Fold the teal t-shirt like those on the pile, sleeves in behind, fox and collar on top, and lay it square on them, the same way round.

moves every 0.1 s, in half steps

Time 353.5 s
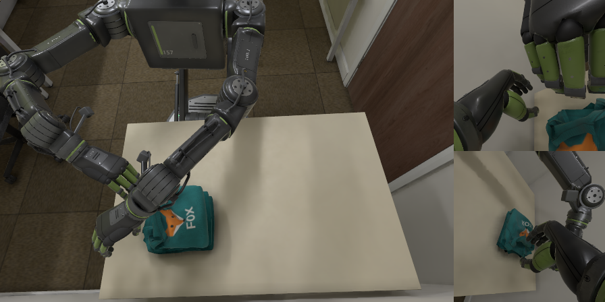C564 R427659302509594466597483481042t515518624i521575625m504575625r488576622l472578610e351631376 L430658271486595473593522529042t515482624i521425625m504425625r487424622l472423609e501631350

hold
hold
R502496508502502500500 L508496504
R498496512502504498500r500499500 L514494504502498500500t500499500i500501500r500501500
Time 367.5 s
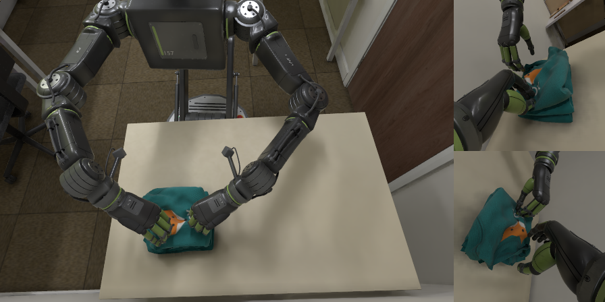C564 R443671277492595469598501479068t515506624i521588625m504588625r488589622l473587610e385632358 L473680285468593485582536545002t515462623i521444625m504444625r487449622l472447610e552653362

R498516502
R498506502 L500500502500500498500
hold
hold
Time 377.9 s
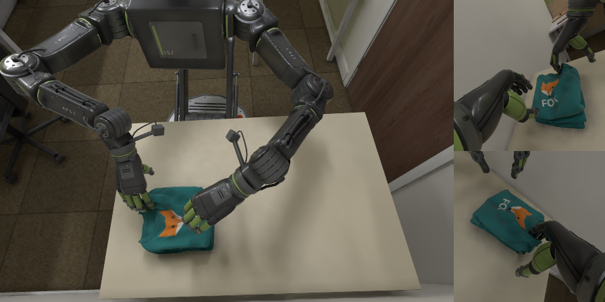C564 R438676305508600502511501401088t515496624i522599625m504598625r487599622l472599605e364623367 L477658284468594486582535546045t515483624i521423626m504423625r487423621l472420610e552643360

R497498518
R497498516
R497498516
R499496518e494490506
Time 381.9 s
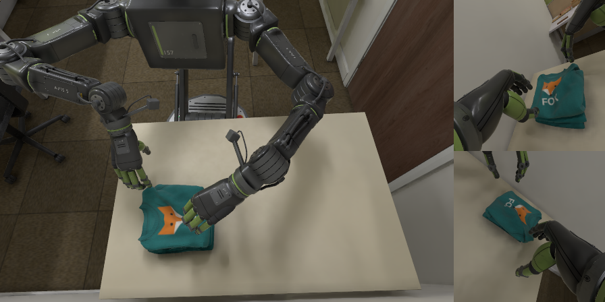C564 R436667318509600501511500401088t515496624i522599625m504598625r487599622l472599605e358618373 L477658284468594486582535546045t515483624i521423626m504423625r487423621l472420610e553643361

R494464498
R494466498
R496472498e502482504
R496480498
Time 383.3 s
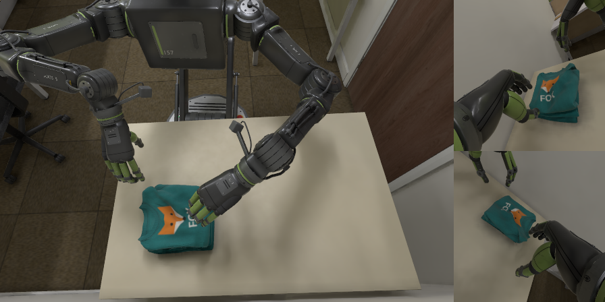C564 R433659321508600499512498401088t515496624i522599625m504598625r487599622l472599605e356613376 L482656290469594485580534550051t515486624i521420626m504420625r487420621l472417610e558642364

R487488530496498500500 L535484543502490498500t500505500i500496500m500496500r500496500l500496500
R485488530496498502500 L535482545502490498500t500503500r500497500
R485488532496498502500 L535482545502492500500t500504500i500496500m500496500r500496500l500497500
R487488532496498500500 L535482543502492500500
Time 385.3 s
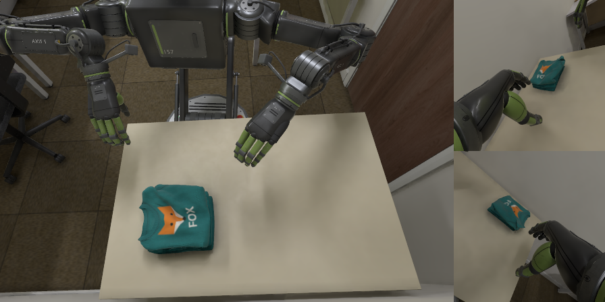C564 R423651343507599488517487402088t515496624i522599625m504598625r487599622l472599605e341612391 L509645323477596482565529570079t514501624i521406626m504406625r487406622l472404607e585635398

hold
hold
hold
hold
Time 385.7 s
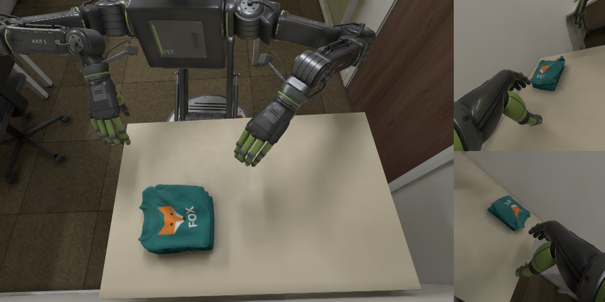C564 R423651343507599488517487402088t515496624i522599625m504598625r487599622l472599605e341612392 L509645323477596482565529570079t514501624i521406626m504406625r487406622l472404607e585635398

done
